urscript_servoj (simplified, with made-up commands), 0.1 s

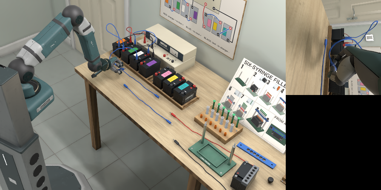R joints 14 58 111 -52 -50, 646 -165 826, 40 -58 -71, 90 40 18, 0, tips 18 35 106, 19 56 108, 7 45 63. Torso joints 677. Base. Camera -799 -1076 2226, 64 35 -68, 49 -87 2
servoj([0.2503, 1.0158, 1.9407, -0.9149, -0.8741])
rq_move(255)
set_thumb([0.018, 0.035, 0.106])
set_index([0.019, 0.056, 0.108])
set_middle([0.007, 0.045, 0.063])
set_torso([0.677])
set_base([0.000, 0.000, 0.0000])

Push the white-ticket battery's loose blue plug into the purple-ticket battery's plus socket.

servoj([0.2741, 0.9155, 1.9864, -0.8877, -0.5913])
set_thumb([0.020, 0.053, 0.096])
set_index([0.022, 0.039, 0.096])
set_base([0.000, 0.000, -0.0003])
